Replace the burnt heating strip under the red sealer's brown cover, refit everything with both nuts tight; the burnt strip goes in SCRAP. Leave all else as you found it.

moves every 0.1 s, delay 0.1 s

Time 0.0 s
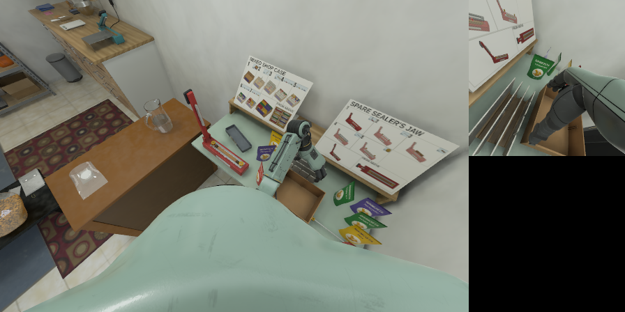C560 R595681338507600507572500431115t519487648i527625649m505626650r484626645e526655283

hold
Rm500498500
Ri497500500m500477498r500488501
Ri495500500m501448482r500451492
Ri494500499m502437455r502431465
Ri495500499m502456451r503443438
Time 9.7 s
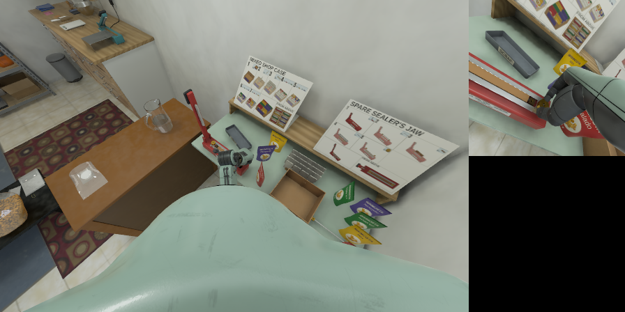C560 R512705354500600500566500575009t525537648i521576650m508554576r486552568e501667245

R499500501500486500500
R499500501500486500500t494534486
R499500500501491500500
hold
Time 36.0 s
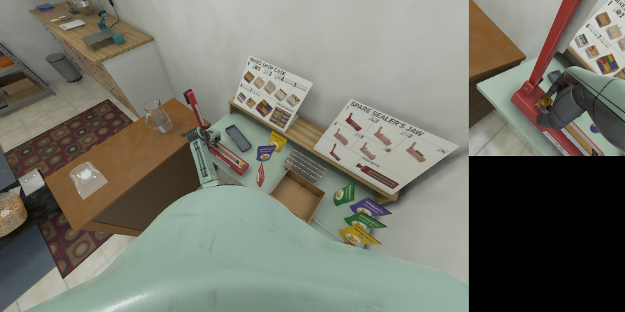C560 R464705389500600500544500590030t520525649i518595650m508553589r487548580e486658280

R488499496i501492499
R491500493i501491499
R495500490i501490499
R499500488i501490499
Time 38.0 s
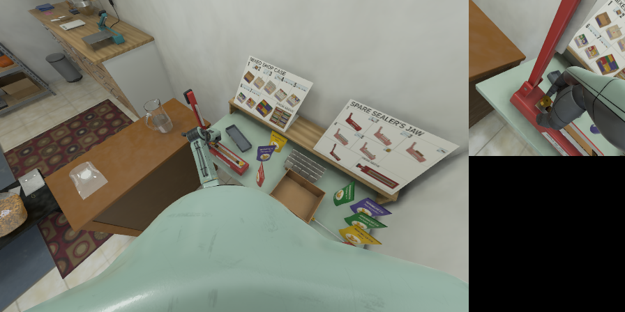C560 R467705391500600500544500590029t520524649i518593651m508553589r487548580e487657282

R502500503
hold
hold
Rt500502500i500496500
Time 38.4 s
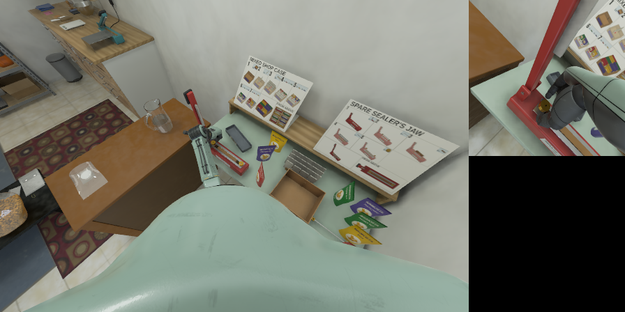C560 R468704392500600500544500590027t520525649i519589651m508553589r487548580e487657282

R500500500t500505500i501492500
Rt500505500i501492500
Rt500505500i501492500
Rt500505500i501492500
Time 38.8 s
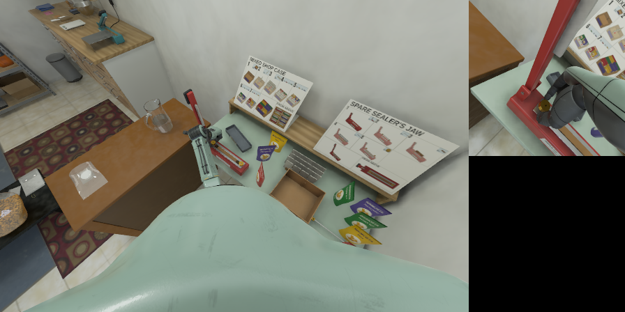C560 R467704392500600500544500590019t520529649i521581651m508553589r487548580e487657282

Rt500505500i501492500
Rt500505500i500498499
Rt500505500
Rt500503499i501492498
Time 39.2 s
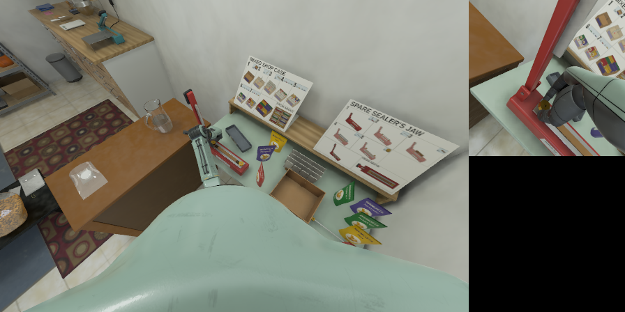C560 R467704392500600500544500590012t520534649i521577651m508553589r487548580e487657282

Rt500506498i501487498m500500498r500500498
Rt500509497i502483496m500500496r500500496
hold
Rt500510497m500500496r500500496
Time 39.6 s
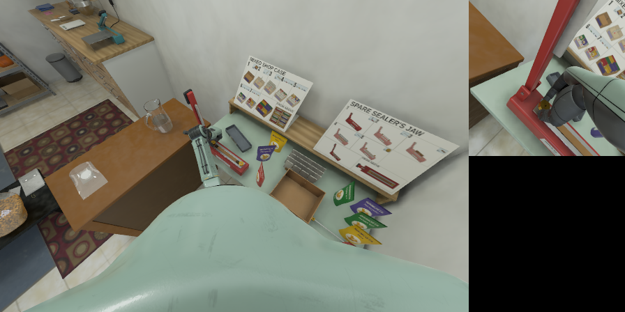C560 R467704392500600500544500590011t520534649i521575651m508553586r487548577e487657282

Rm500500496r500500497
Rm500500496r500500497
Rm500500496r500501497
hold
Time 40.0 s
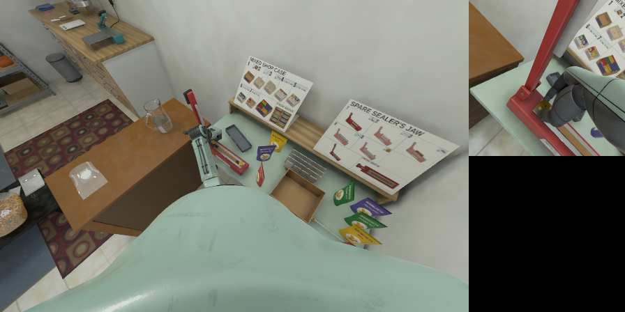C560 R468704392500600500544499590011t520534648i521575651m508553582r487548573e487657282

R499499499m500500497r500501497
R499498499m500500497r500501497
R499496499
R499494499m500501497r500501498
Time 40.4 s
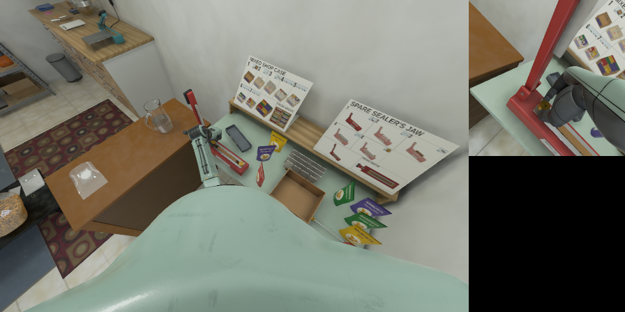C560 R468704392500600500544500590011t520534648i521575651m508553578r487550569e487657282

R499492499
R499491499
R500490499
R499490499
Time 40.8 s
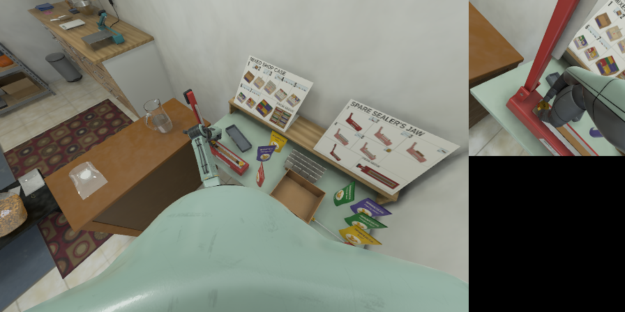C560 R468702392500600500544500590009t520536648i521575651m508554575r487551567e487657282

Rt500503500i501492498m500500501r500501500
Rr500501501
Rt500501500i500499500
Rt501504499i501497499
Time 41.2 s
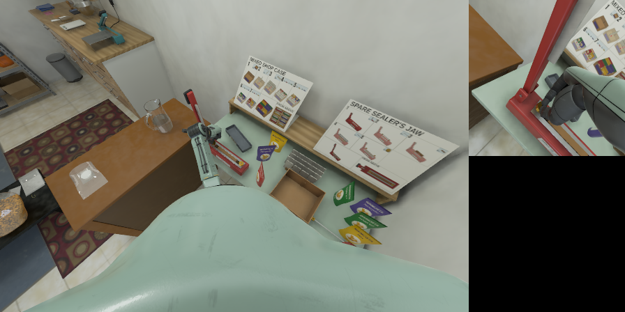C560 R467701392500600500544500590000t520543647i523563648m508554576r487552568e487657283

Ri501496499r500500499
hold
Rt500503500
hold
Rt499496502i498506503m500498514r500497513
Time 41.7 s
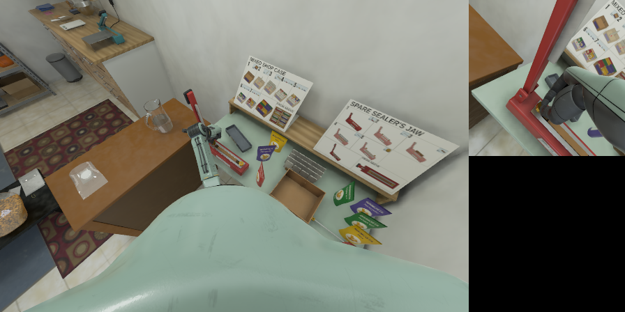C560 R467701392500600500544500590000t520545647i523561648m508554576r487552567e487657283

Rt500500502i499503503
Rt500501501i500501502
Rt500505500i500497500
R500496500t500505500
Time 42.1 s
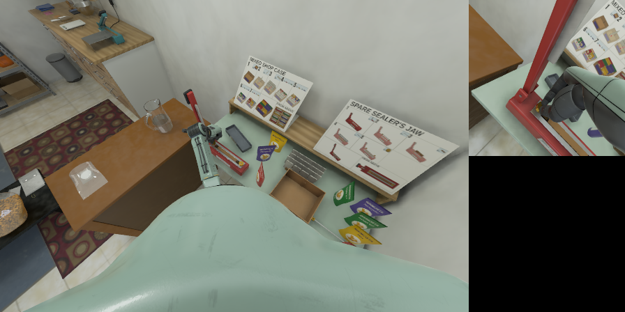C560 R467700392500600500544500590000t520545648i522564651m508552590r487549580e487657283

R501490500t500504500
R501491500t500501499i500497499
Rt500505498i501493498m500500498r500500499
Rt501508497i502490497m500499496r500500496
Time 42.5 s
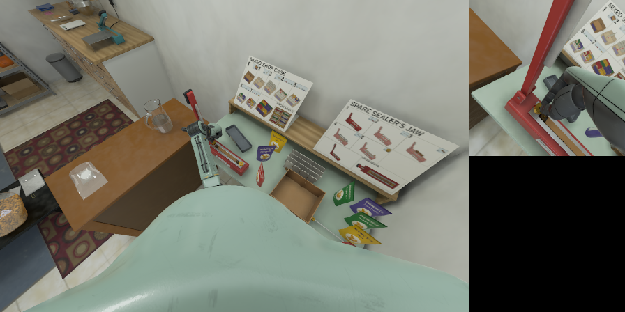C560 R468698392500600500544500590000t519547648i522562650m508552590r487549580e486657283

Rt501510497i502489496
Rt501510497m500500496r500500497
R500499500t501506498i501495498m500500499r500500499
R500498500t500492500i498510501m500501502r500500502
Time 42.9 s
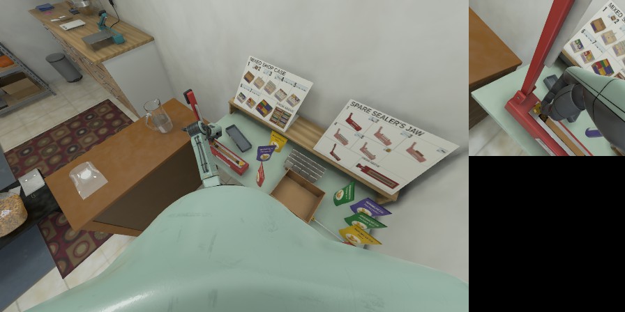C560 R468698392500600500544500590000t519548648i523562650m508552585r487549576e486657283

R500498500t500480501i497523501m500501504r500500504
Rt500478501i497525500m500501504
Ri498516499
hold
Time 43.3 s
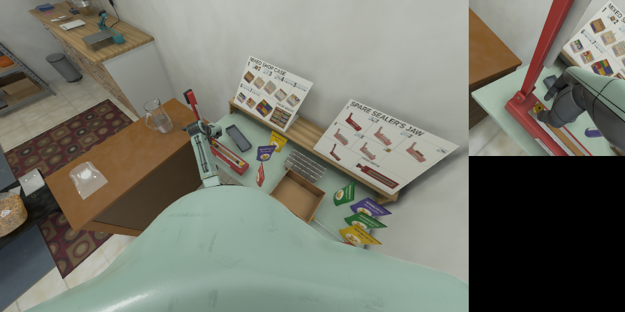C560 R468697392500600500544500590024t519526649i520586650m508553590r487549580e486657283

hold
hold
R500506500
R500512500
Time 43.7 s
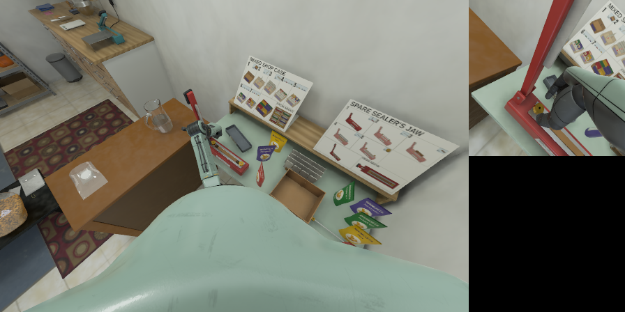C560 R468698392500600500544500590026t519524649i519587650m508553590r487549580e486657283

R500513500
R500511500
R500509500
R499508499
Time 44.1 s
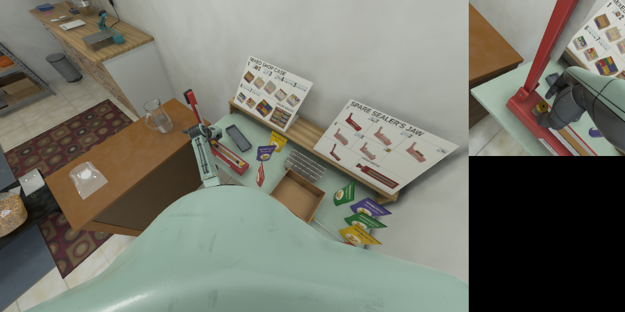C560 R468703392500600500544500590026t519524649i519587650m508553590r487549580e487657282

R496505493
R493502488
R491500492
R488499498
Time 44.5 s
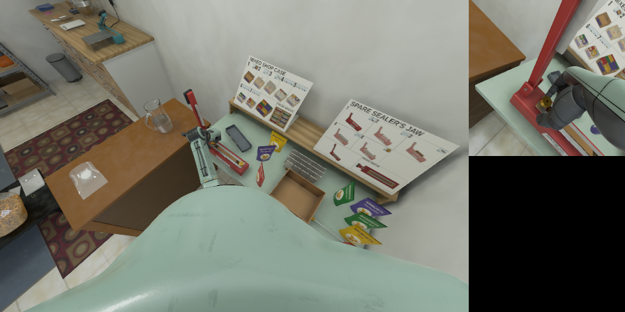C560 R465704389500600501544499590029t519524649i519592650m508553590r487549580e486658280

R487500499i501494500
R488500496i501492500
R492500492i501492499
R496500490i500493499
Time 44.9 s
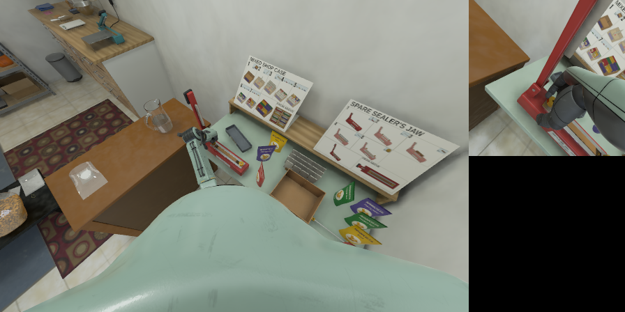C560 R460704388500600501543499590026t519524649i520587650m508553590r487549580e485658279

R500500489
R504501489
R508501490i499501500
R511501491i498504500
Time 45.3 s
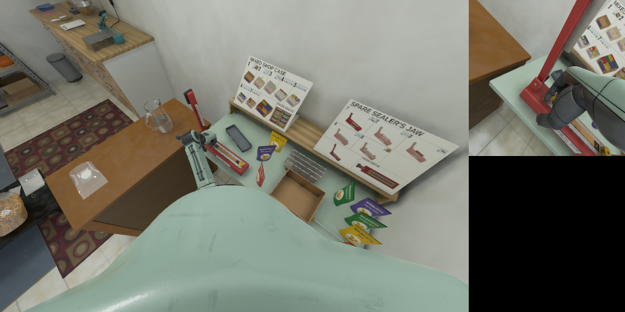C560 R461704383500600501543499590023t519524649i521580649m508553590r487549580e486660276

R513501494i498506501
R514501498i498508501
R514500502i498510501
R513501505i498512501
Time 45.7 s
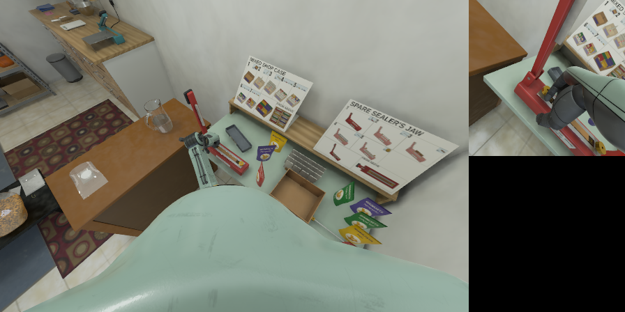C560 R466704381500600501543499590022t519525649i520579649m508553590r487549580e488661273

R509501509i498513501
R504501511i498511501
R501501512
R498500511
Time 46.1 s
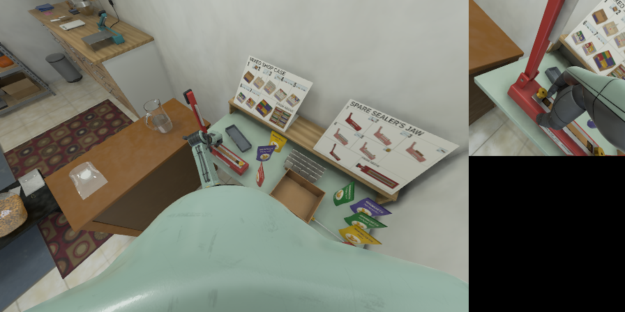C560 R468705385500600500544500590029t519525649i518594650m508553590r487549580e488660276

R494499510i500497500
R491499508i501494500
R489500506i501493500
R488500503i501493500
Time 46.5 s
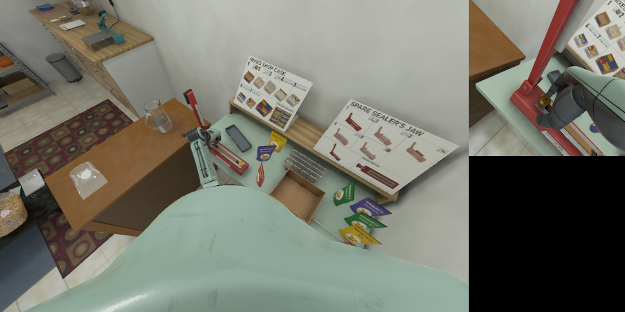C560 R465704389500600500544500590029t519524649i519593650m508553590r487549580e486658280

R487500499i501492499
R488500495i501492499
R492500492i500492499
R496501490i500494499
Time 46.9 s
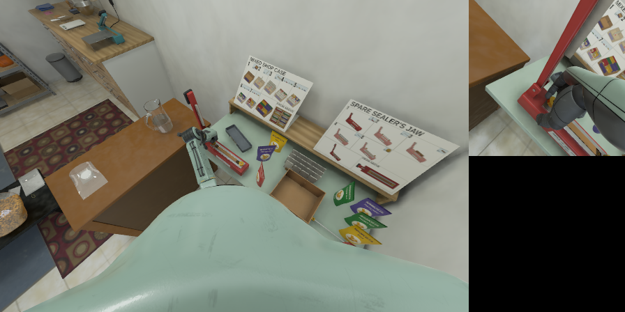C560 R460704388500600500543500590025t519524649i520585650m508553590r487549580e485658280

R500500489
R504500489i499500500
R507501489i499503501
R510501491i499504501
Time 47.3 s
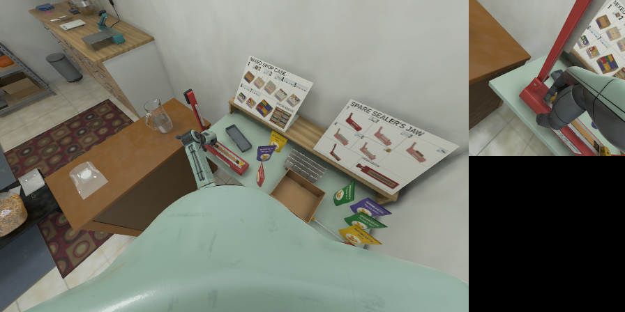C560 R461704383500600501543499590023t519525649i521581649m508553590r487549580e486660276

R513501494i498506501
R515502497i498508501
R515502501i498510501
R513502505i498512501
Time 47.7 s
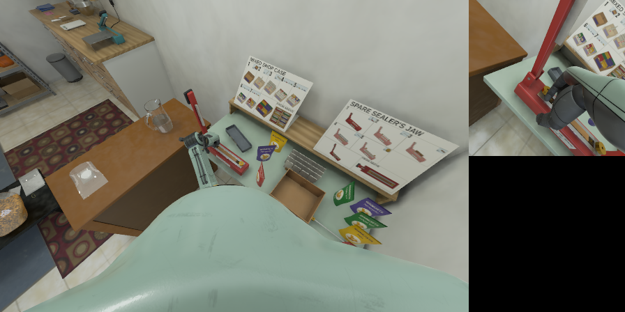C560 R466704382500600501543499590023t519525649i520580649m508553590r487549580e488661274

R509501509i498512501
R505501511i498508500
R501500510
R497499510
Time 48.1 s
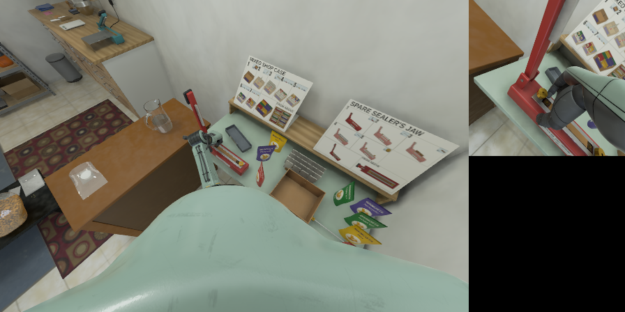C560 R468704385500600500544500590029t519525649i519593650m508553590r487549580e488660276

R494500509i500496500
R493500509i501494500
R498500512i501493500
R504500513i501493500
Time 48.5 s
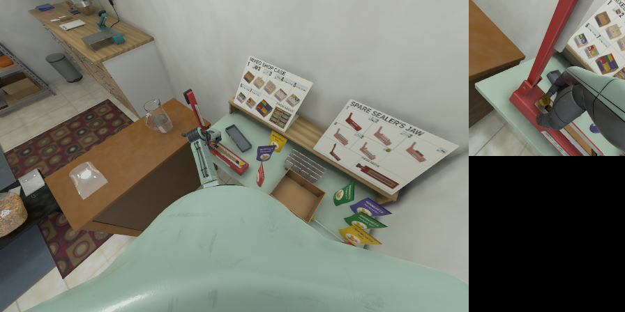C560 R466705390500600500544500590027t519524649i519589650m508553590r487549580e487658280

R504499509
Ri500500499
Ri500501500
hold
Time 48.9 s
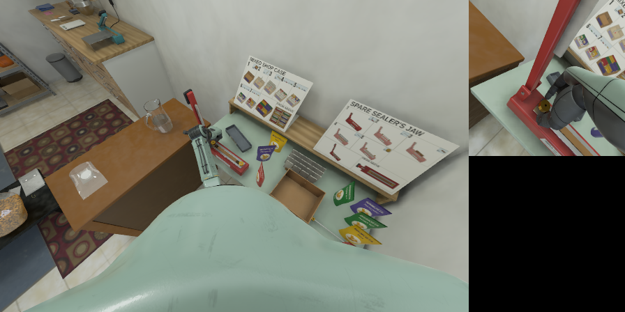C560 R467704392500600500544500590026t519524649i520587650m508553590r487549580e487657282

R500500500t500502500i500499500
Rt500506500i500495500
Ri500494500
Rt500505500i500495500
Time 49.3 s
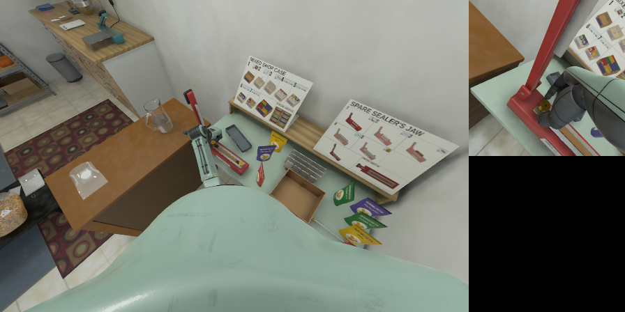C560 R467704392500600500544500590020t520529649i520583650m508553590r487549580e487657282

Rt500505500i501494500
Rt500505500i501494500
Rt500505500i501494500
Rt500501499i500498499
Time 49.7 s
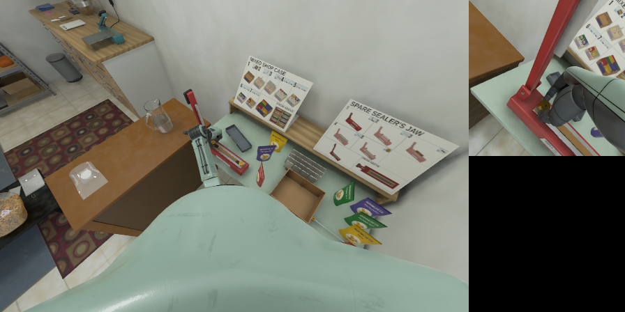C560 R467704392500600500544500590012t520534649i521578651m508553590r487549580e487657282

Rt500505498i500495498m500500499r500500499
Rt501509498i501491498m500499496r500500496
Rt501510498i502490498
Rm500500496r500500496
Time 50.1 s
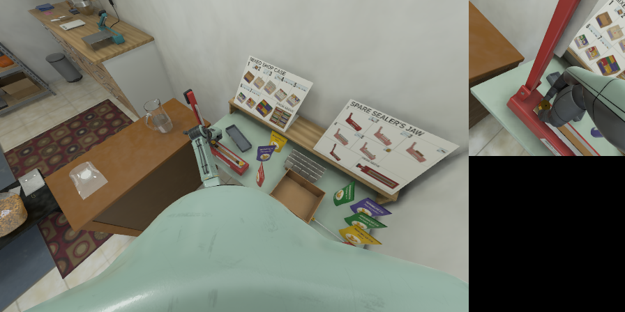C560 R467705392500600500544500590010t519535649i521576650m508552586r487549576e487657282

Rt501511497i501490497m500500496r500500497
Rm500500496r500500497
Rm500500496r500501497
R500499500
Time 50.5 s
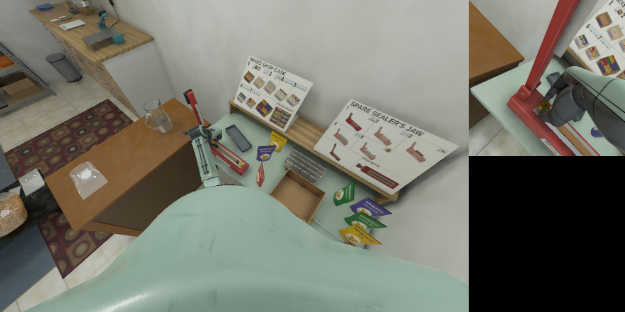C560 R467705392500600500544500590010t519535648i521577650m508552582r487549572e487657282

R500497500m500500496r500501497
R500496500
R500495500t502510498m500501497r500501497
R500495500
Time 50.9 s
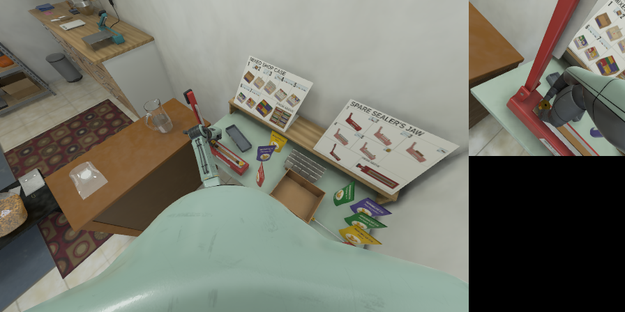C560 R467703392500600500544500590010t519535648i521577650m508553577r487550569e487657282

R500495500
R500494500
R500494500
R500496500
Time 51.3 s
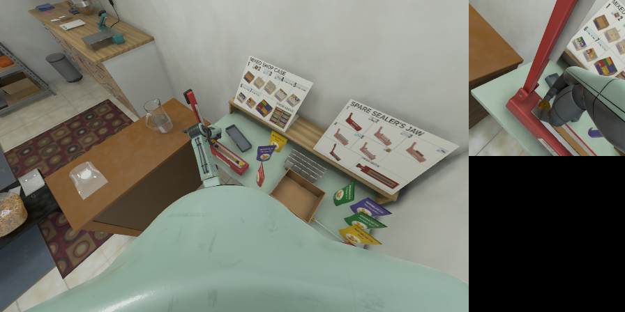C560 R467701392500600500544500590011t520535649i521576650m508553577r487551568e487657283

hold
hold
hold
R500496499
R501493498500498500500
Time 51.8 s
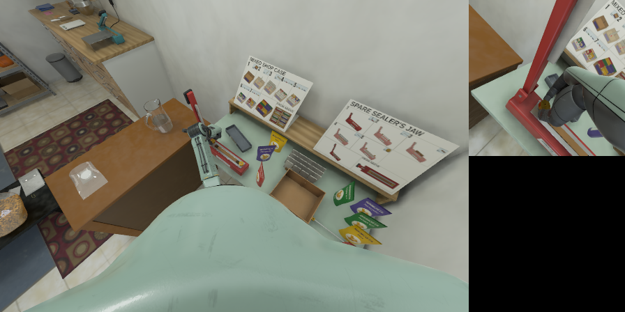C560 R467700392500600500544500590011t520535649i521576650m508553577r487551568e487657283

R503495494500495500500
R505498490500493500500
R507500490500490500500
R509499494500486500500
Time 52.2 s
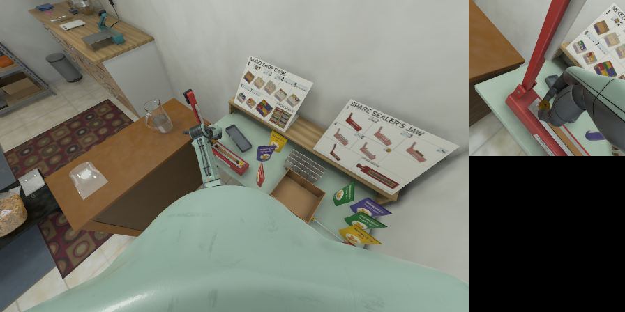C560 R469698389500600501533499594011t520535649i521576650m508553577r487551568e489659278

R510500504499483500500
R511500514500482500500
R512501521500482501500
R511502525500482501500
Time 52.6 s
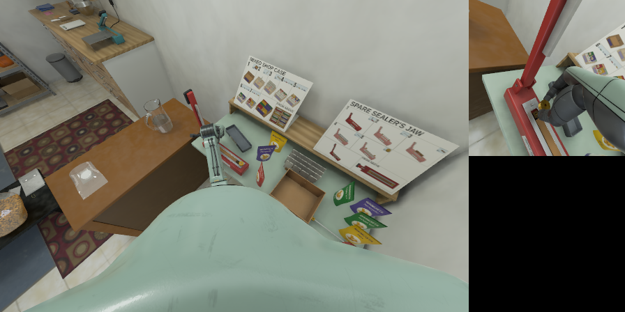C560 R474699394500600500506500600011t520535649i521576650m508553577r487551568e493659281

R510505525500482500500
R507509523500482500500
R504513522501481501500
R502518520501481501500
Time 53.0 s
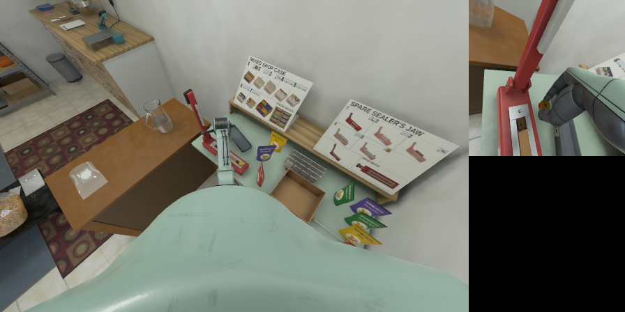C560 R477703404500600500478501597011t520535649i521576650m508553577r487551568e497654291

R501521519500482500500
R500523518500483500500
R499526515501485501500
R499527511501488501500
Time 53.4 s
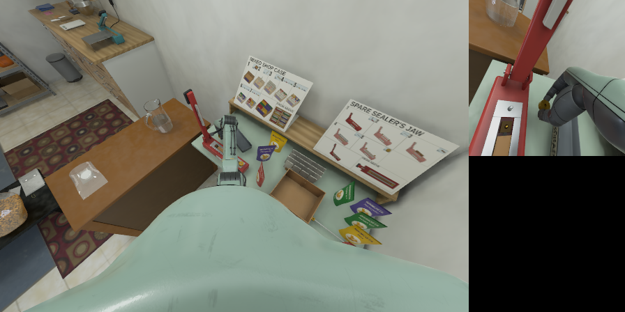C560 R477713412500600499453501588011t520535649i521576650m508553577r487551568e499646303

R500523506
R500518502501498500500
R499511499
hold
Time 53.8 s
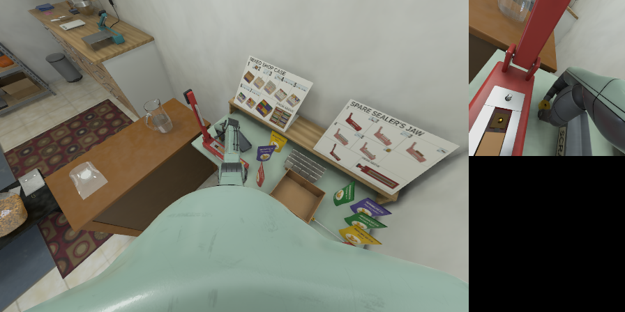C560 R477721414500600500448500585011t520535649i521576650m508553577r487551568e500643307

hold
hold
Rt500508498i501492498m500501499r500501500
Rt500503499i500497499m500500499
Rt500499500i500501500m500499500r500499500
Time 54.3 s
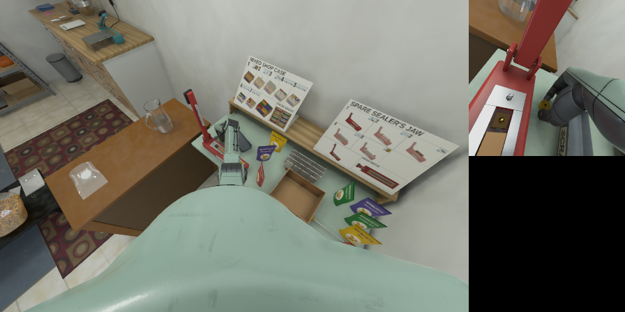C560 R477721414500600500448500585011t519535649i521576650m508554576r487552568e499643307

Rm500499501r500499500
Ri500501500
Rt501499500
Rt501497500i500502500
Rt500493500i499506500m500500502r500499503
Rt500493500i499508500m500500507r500499506
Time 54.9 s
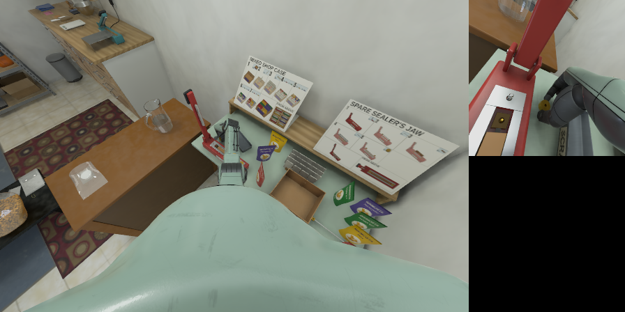C560 R477721414500600500448500585018t520530649i520581650m508553577r487550569e499643307

Rm500499508r500498507
Rt500498500m499500507r500499507
Ri500501500m499500506r500499505
Rm500500503r500500504
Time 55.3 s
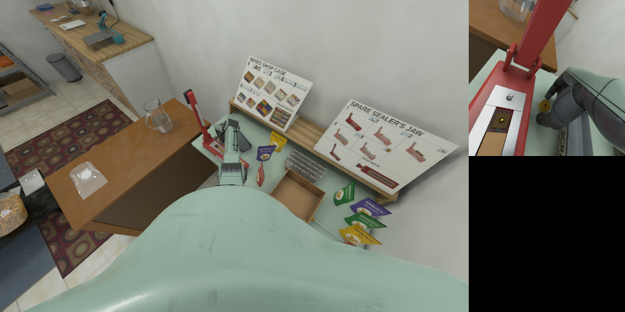C560 R477721414500600500448500585025t520525649i520587650m508552587r487548578e499643307

Rm500500503
R500499500
R500496500
R500493500
R500492500
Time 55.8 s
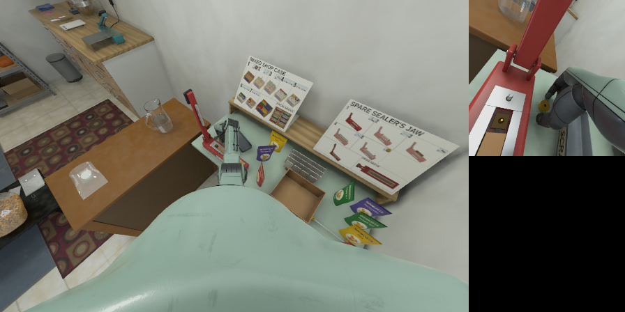C560 R477720414500600501448500585026t520525649i520587650m508552589r487549580e499643306

R500492500
R500492500
R500492500
R500492499
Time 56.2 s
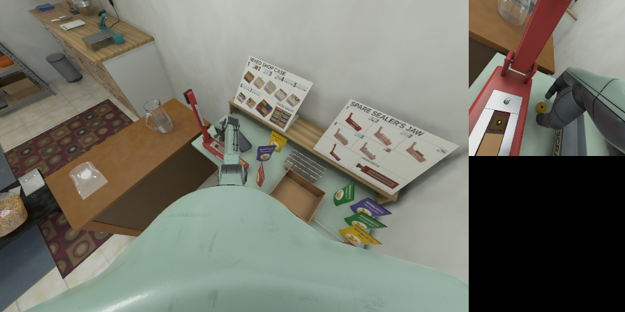C560 R477716414500600501448500585026t520525649i520587650m508552589r487549580e500644306

R501492498499502500500
R502491497499503500500
R502488497500504500500
R503484495500507500500
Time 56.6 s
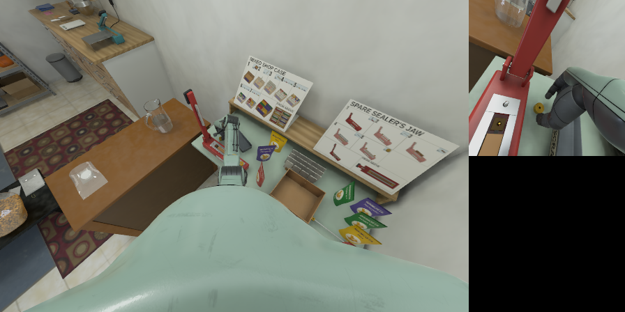C560 R478712413500600500451500587026t520525649i520587650m508552589r487549580e499646303

R504480491500510500500
R507476487500513500500
R510475483500515500500
R512479479500517500500
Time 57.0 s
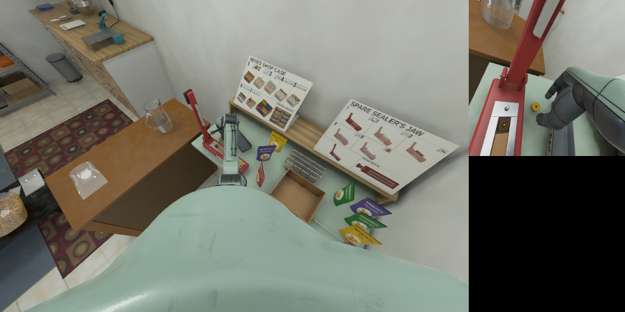C560 R480703408500600501466499594026t520525649i520587650m508552590r487549580e499652294

R514485476499518500500
R517492472499517500500
R518497469499517500500
R519500467499518499500
